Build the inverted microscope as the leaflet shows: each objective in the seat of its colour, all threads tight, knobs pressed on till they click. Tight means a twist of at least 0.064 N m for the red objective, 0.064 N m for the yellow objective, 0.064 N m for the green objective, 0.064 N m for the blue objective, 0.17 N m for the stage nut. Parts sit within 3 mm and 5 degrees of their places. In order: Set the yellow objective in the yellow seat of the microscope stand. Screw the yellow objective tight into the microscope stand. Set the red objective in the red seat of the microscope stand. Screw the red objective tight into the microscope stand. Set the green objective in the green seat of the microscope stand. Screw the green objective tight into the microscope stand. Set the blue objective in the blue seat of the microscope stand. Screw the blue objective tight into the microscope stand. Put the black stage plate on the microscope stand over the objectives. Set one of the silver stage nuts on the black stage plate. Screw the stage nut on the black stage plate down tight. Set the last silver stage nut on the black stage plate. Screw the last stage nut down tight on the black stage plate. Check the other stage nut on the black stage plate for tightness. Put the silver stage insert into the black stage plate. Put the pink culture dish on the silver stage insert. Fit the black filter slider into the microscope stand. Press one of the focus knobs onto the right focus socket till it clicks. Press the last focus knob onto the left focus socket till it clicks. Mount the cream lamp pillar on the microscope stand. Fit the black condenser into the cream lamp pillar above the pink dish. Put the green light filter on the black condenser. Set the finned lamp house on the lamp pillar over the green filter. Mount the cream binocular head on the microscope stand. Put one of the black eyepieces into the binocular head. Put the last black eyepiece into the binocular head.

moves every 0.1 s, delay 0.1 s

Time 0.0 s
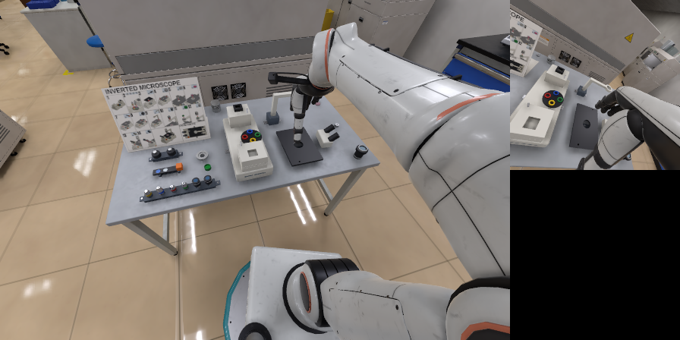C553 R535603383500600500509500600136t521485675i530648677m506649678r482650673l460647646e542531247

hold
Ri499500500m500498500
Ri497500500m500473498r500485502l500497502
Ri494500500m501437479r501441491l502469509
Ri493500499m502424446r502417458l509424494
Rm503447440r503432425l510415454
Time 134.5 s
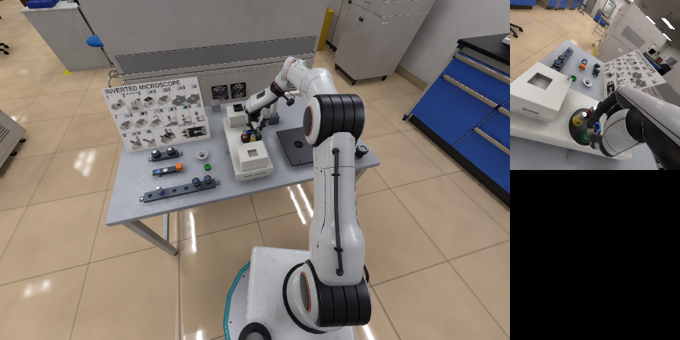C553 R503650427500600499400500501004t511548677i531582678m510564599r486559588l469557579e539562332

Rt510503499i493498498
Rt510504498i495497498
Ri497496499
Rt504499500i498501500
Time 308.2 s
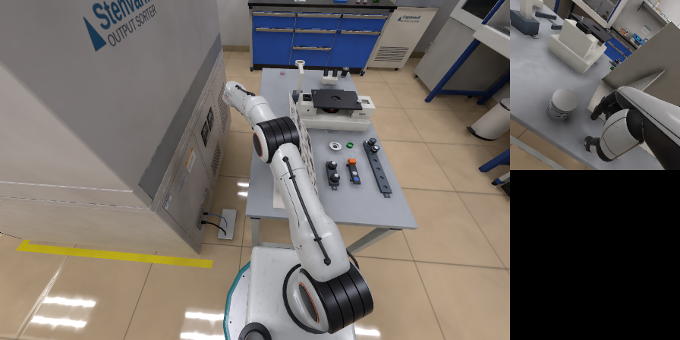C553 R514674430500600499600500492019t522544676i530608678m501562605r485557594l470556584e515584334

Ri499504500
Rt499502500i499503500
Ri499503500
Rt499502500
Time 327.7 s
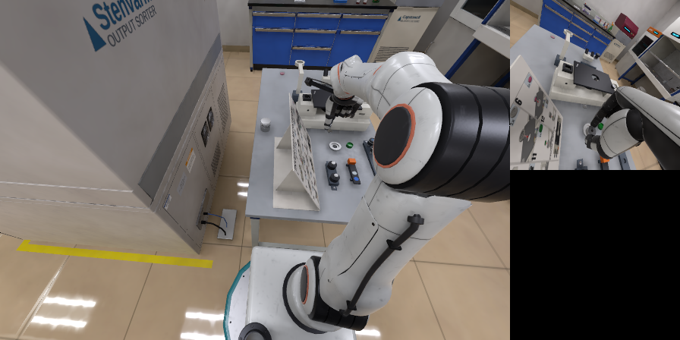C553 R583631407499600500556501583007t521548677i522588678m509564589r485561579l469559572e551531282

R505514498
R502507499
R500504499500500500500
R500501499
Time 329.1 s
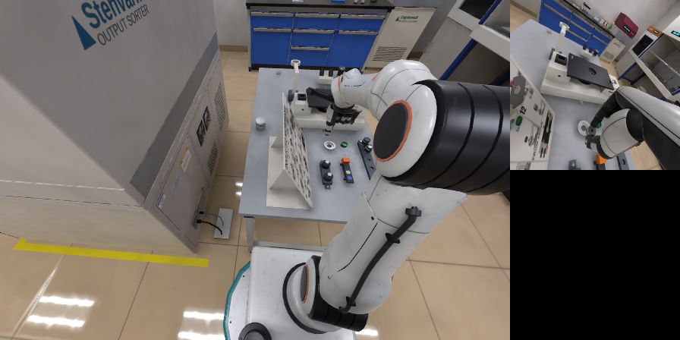C553 R585636407500600500557500582007t521548677i523588678m509564589r485561579l469559572e552532284

B495448500
Rt500512496 B495442501
B495436501
B494434501
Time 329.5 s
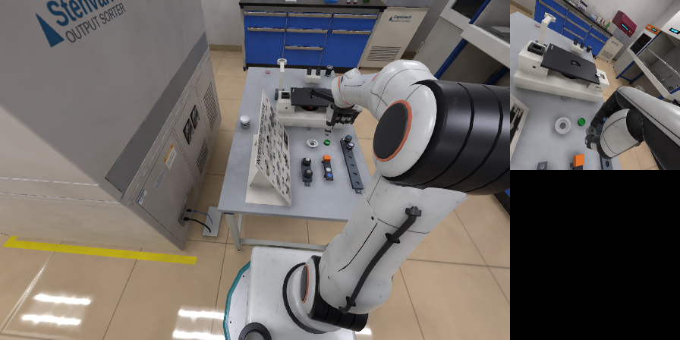C554 R589640406500600500557500582007t521548676i522588678m509564589r485561579l469559572e555536283

B494432501
B494432500
B494433500
B494436501
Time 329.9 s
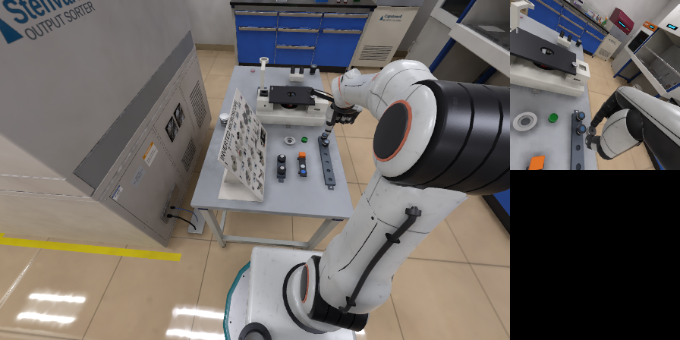C553 R585640406499600500557500582007t521548676i522588678m509564589r485561579l469559572e547535284

B494440501
B495446501
B496452501
B497460500
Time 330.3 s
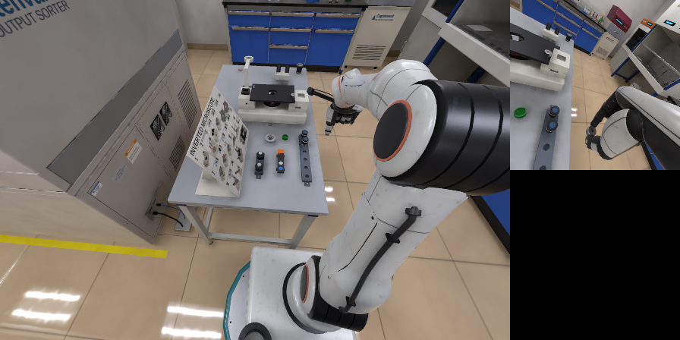C554 R585638409499600500556500583007t521548676i522588678m509564589r485561579l469559572e552534286

B497470500
B498479500
B499489500
B500495502
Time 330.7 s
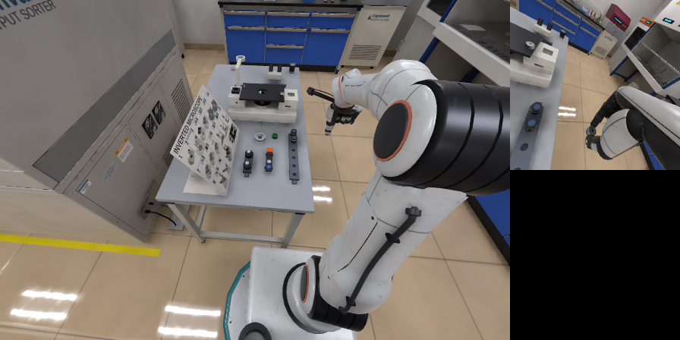C554 R582639405499600500558501582007t521548676i522588678m509564589r485561579l469559572e547535282

R499499499500500499500 B500495506
B500490512
B500484519
B500479526
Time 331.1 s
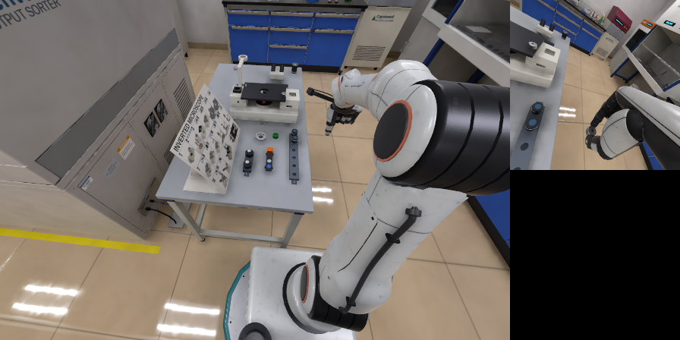C553 R582633408500600500556500583007t521548676i522588678m509564589r485561579l469559572e549529284

B501474532
R500499499 B502468539
B502463545
B502459550
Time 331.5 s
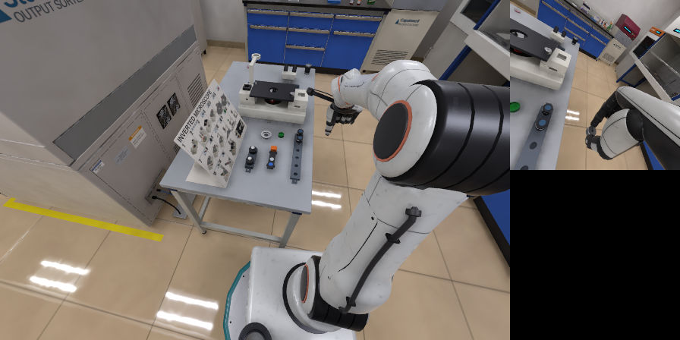C553 R580635407500600500556500583007t521548676i522588678m509564589r485561579l469559572e546531283

B502455555
B503450561
B503446565
B504443569
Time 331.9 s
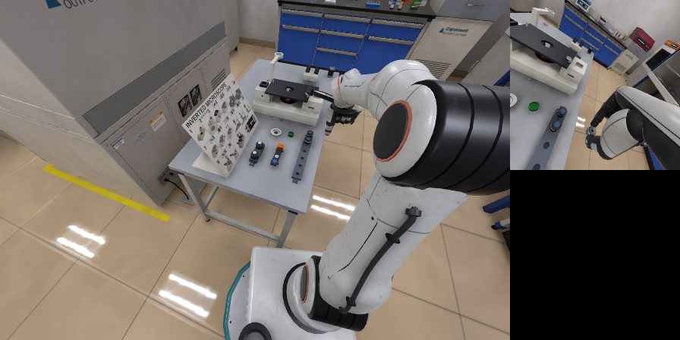C554 R583638404500600500555500584007t521548676i522588678m509564589r485561579l469559572e551534280

B504440574
B505438577
B505435579
B505433582
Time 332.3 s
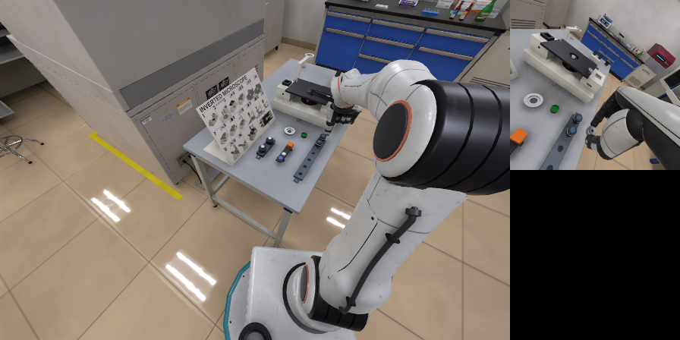C554 R581639410500600500551500586007t521548676i522588678m509564589r485561579l469559572e556535285

B505432583
B506431585
B506430585
B505431585
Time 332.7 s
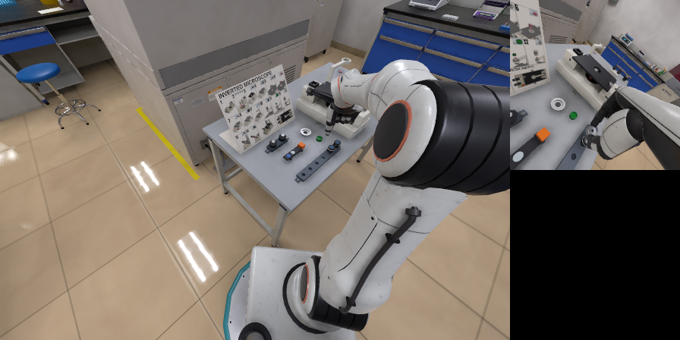C554 R579640406500600500552500585007t521548676i522588678m509564589r485561579l469559572e552535281

B505432584
B505432583
B505433581
B505434581
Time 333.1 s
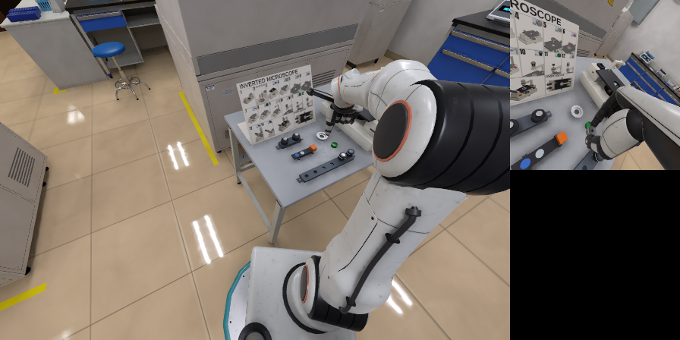C554 R576636407500600500552500585007t521548676i522588678m509564589r485561579l469559572e549532282

B505437578
B505439574
B504442570
B504445567
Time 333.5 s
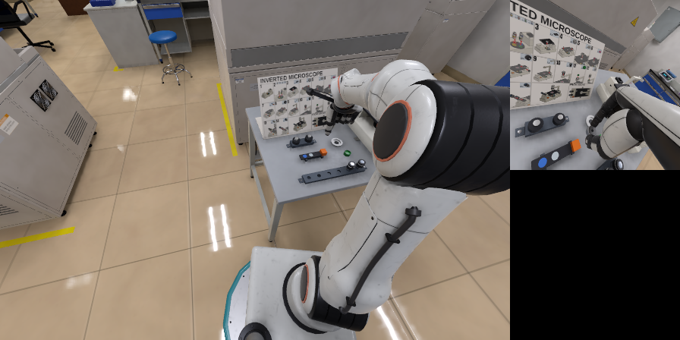C553 R581638413500600500553500585007t521548676i522588678m509564589r485561579l469559572e552534289

B503449563
B503454557
B502457552
B502461547
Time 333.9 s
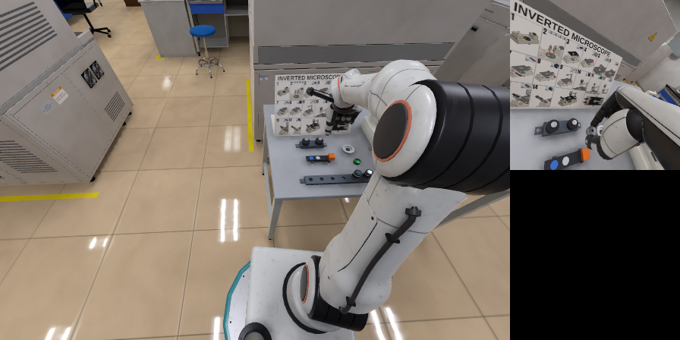C553 R581637409500600500556500583007t521548676i522588678m509564589r485561579l469559572e547533286

B501467541
B501472535
B501477528
B500482522
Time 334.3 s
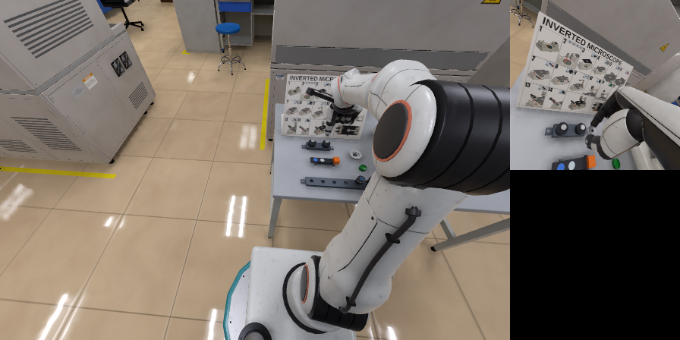C553 R581637407500600500557500582007t521548676i522588678m509564589r485561579l469559572e546532284

B500488515
B500493508
B501495503
B503489500
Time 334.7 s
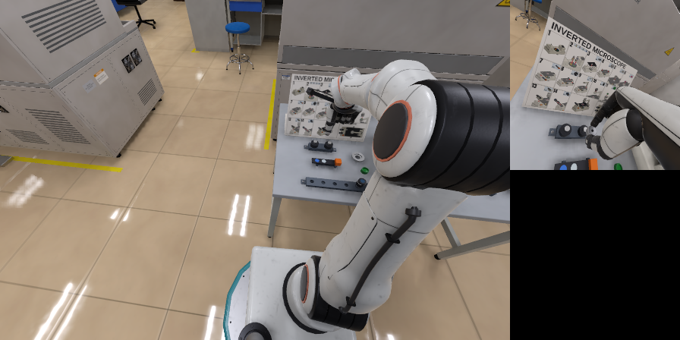C554 R581639406500600500556500583007t521548676i522588678m509564589r485561579l469559572e548534283

B507478500
B511465500
R502500500500500501500 B514454500
B515447500
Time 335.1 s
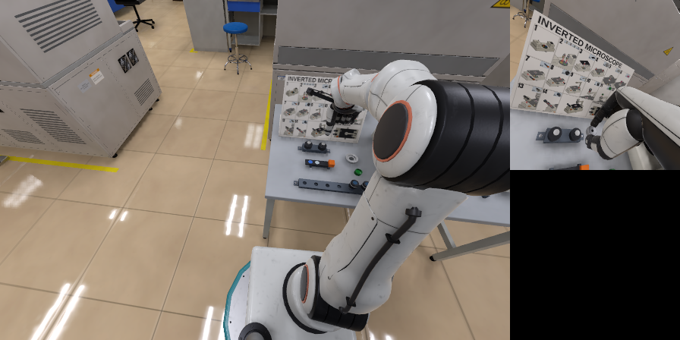C553 R589637410500600500557500582007t521548676i522588678m509564589r485561579l469559572e555533287

R501499499 B517442500
B518440500
B517441500
B516446500
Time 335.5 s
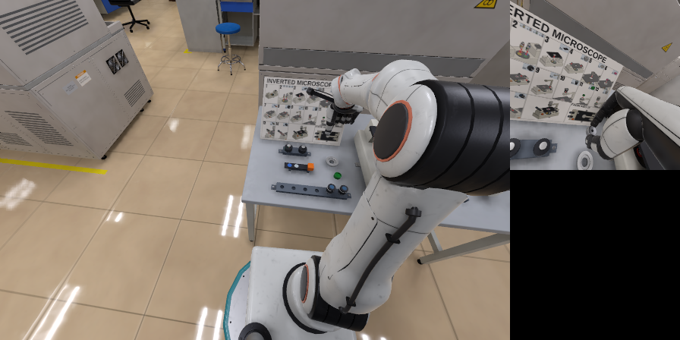C553 R589636409499600500557500582007t521548676i522588678m509564589r485561579l469559572e555532286

B514452501
B512461501
B508472500
B505485500
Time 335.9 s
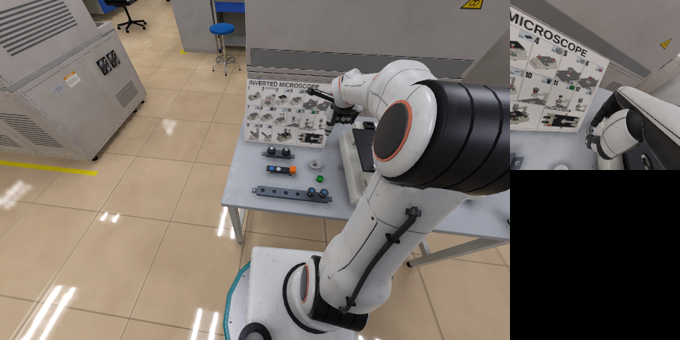C553 R585635411499600500558501582007t520548676i522588678m509564589r485561579l469559572e550531288

hold
hold
hold
hold
